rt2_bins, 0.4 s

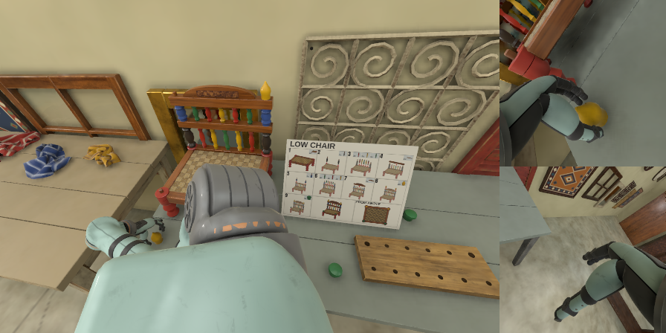R 533 -212 399, -1 0 -100, 100 0 -1, 81, tips 13 -10 103, 18 89 104, 3 90 105. L -294 507 35, -1 0 -100, -56 -83 0, 49, tips 13 -8 105, 20 -70 105, 5 -70 106. Base. Head 81 43. Camera 40 83 711, 6 72 -69, 99 -15 -7

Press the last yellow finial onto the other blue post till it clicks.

0 128 128 128 128 128 128 0 128 128 128 128 128 128 128 128 128 128 128 128 128 128 128 135 128 123 128 128 133 128 128 134 128 128 128 128 128 128
